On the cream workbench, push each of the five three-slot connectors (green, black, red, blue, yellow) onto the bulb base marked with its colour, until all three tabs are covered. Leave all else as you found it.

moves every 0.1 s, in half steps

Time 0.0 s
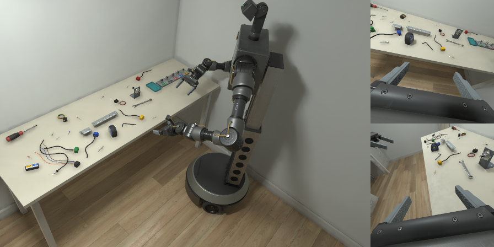C542 R529812682441550437429504570110e631783737 L496802569443555560571497571110e584741493

R500500500500500500460
R494496497500502498460
R487492492503504496460
R474486485506506489460
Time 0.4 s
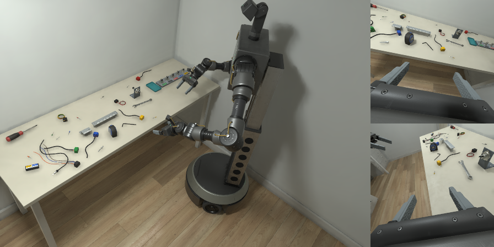C542 R527811681441553439430504572074e629783737 L496802569443555560571497571110e584741493

R461478479507512483472
R451474478506518477500
R453474480505522472500
R458474487503524472500
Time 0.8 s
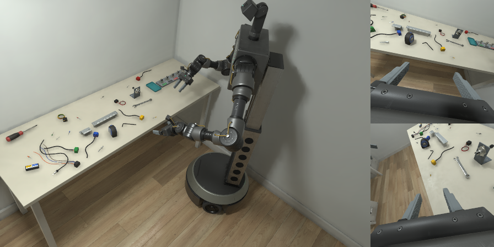C542 R517806677444565449442513581054e614783734 L496802569443555560571497571110e584741493

R465476490502526474500
R472482495500528474500
R476484498498528475500e423476499
R479486505498530475500e424466520
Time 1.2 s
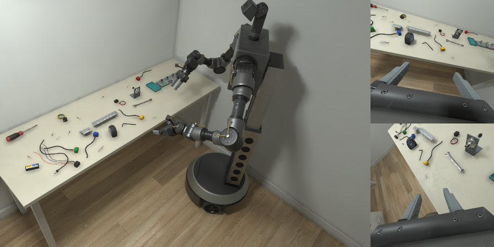C542 R511802676447575460463522590054e597780732 L496802569443555560571497571110e584741493

R485488508498530477500e428458530
R488490510497532479500e432452533
R492492511495532479500e436452530
R494492513495532479500e439450526
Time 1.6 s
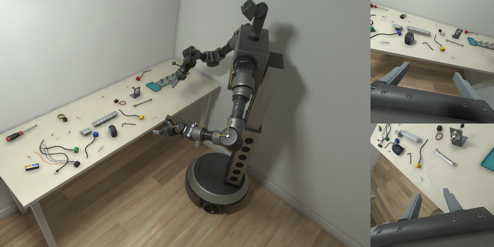C542 R509800678451582470489529595054e583770739 L496802569443555560571497571110e584741493

R496494513495534481500e443450525
R497496516495534483500e449450526
R503498519495534483500e455452525
R505496521494534485500e458450523
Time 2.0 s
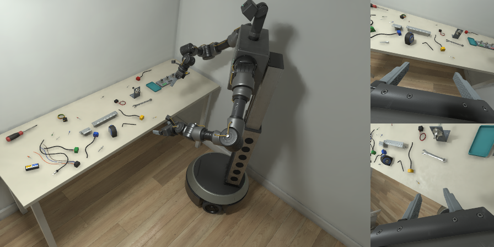C542 R509799681454586478516532593054e573760744 L496802569443555560571497571110e584741493

R505498521494536485500e459446526
R504500523494536487500e463446524
R506500523494536487500e468448523
R510500524494536489500e474454520
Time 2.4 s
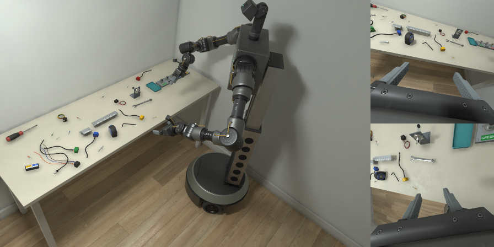C542 R510799686457589485540533586054e565749749 L496802569443555560571497571110e584741493

R510500524492536488500e477456516
R512502526494536489500e479456517
R514502527493536491500e481456517
R514502527493536493500e483454517
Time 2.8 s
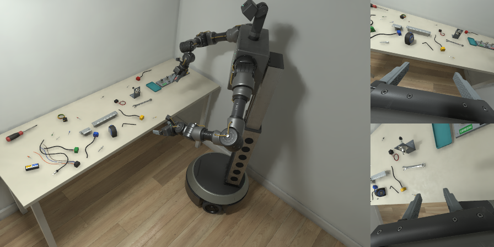C542 R513800692461592492565534568054e561740753 L496802569443555560571497571110e584741493

R516502527493536493500e483452517
R515502529493534493500e487456514
R516504525495532493500e490468510
R512504522495526495500e494474509
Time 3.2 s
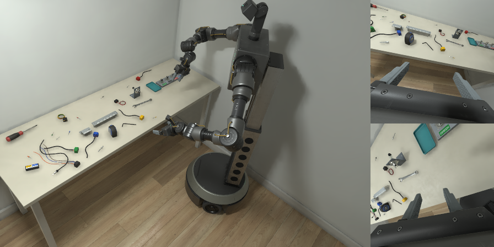C542 R516800697464593498581533548054e559731756 L496802569443555560571497571110e584741493

R509502516496520497500e495480507
R506502511498512498500e495484503
R503502507498508498500e496486501
R501500504
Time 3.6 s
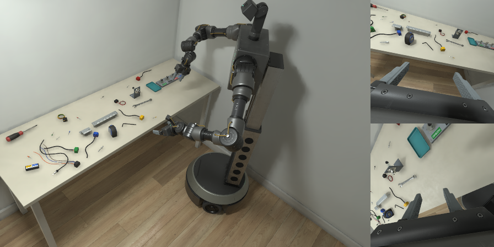C542 R517801700465594499586533540054e558728758 L496802569443555560571497571110e584741493

R502500500
hold
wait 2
R500504500 L500504500
R500518500e498516500 L500518500e500518500
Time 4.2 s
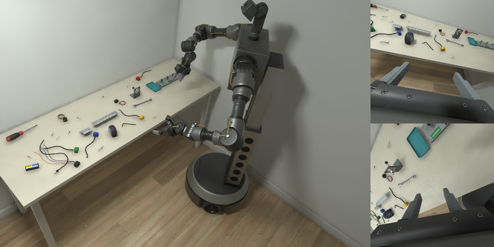C542 R517802699465594499586533540054e558728758 L496803569443555560571497571110e584741493

R500536502e498534500 L500536500e500536500
R500550500e500548500 L500548500e500548500
R500552500e502550500 L500552500e502550502
R500552500e502550498 L502554500e502550502
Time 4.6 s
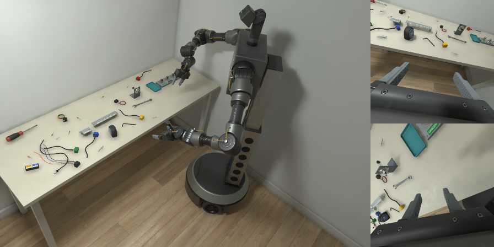C542 R517812699465594499586532540054e558737758 L496814569443555560571497571110e584750493

R500546502e500546500 L502546500e500546502
R502536500e498538500 L500534500e498538498
R502520500e496524499 L500520500e499524496
hold
